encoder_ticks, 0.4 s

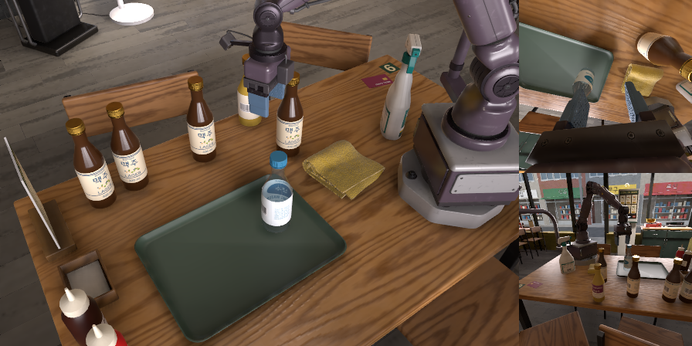R joints 3 28 -1 95 1 57 26, 429 -25 246, 0 0 -100, -50 -87 0, 58. Camera 464 694 763, -2 -71 -71, -100 3 0
2079,2361,2036,3133,2058,2698,2342,58

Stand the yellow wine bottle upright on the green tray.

2206,2424,2013,3031,2071,2739,2191,58
